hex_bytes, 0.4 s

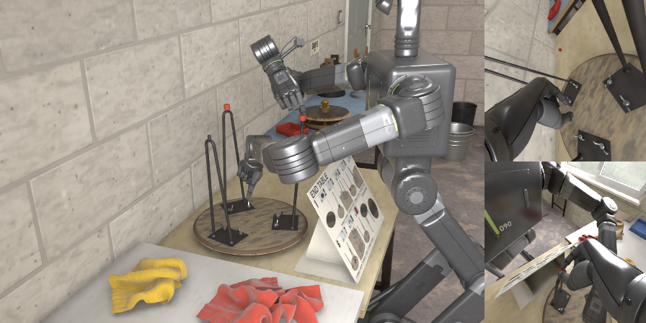R 164 411 1423, 42 91 6, 9 2 -100, 0, tips 15 35 123, 16 55 124, 7 45 63, -10 42 57, -22 42 51. L -3 676 1442, -27 96 3, -7 1 -100, 7, tips 15 -31 124, 15 -62 125, 6 -43 75, -10 -40 66, -21 -39 59. Base. Camera 818, -2 37 93, 100 4 0

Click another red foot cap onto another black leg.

7F580382F800800800FFF800800800800800800800800800800800800800800800800800800800800800EC1800800800800800800800800800800800800800800800800800800
